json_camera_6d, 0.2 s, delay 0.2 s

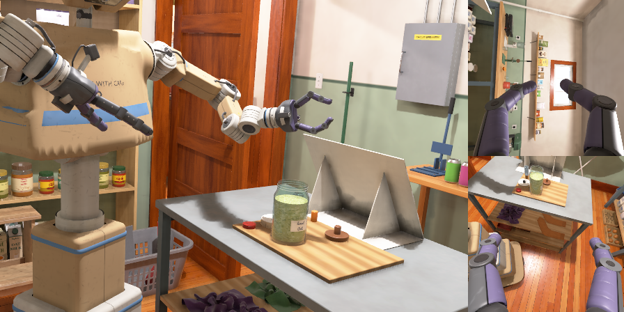R -207 -53 930, 57 52 64, 71 9 -70, 126, tips 0 -74 146, 0 74 147. L 258 -121 1386, 88 -6 -47, -4 -100 6, 33, tips 0 29 145, 0 -21 145. Base. Camera 530, 7 -98 -20
{"right": {"position": [-0.207, -0.053, 0.930], "rotation": [0.421, -0.850, 0.317, 0.706, 0.088, -0.702], "gripper": 0.126, "thumb": [0.000, -0.074, 0.146], "index": [0.000, 0.074, 0.147]}, "left": {"position": [0.258, -0.121, 1.386], "rotation": [0.476, 0.035, 0.879, -0.038, -0.997, 0.061], "gripper": 0.033, "thumb": [0.000, 0.029, 0.145], "index": [0.000, -0.021, 0.145]}, "base": [0.000, 0.000, 0.000]}

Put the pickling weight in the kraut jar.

{"right": {"position": [-0.207, -0.053, 0.929], "rotation": [0.420, -0.850, 0.317, 0.707, 0.087, -0.702], "gripper": 0.126, "thumb": [0.000, -0.074, 0.146], "index": [0.000, 0.074, 0.147]}, "left": {"position": [0.305, -0.047, 1.426], "rotation": [0.082, 0.412, 0.907, 0.273, -0.885, 0.377], "gripper": 0.038, "thumb": [0.000, 0.028, 0.146], "index": [0.000, -0.027, 0.147]}, "base": [0.000, 0.000, -0.001]}
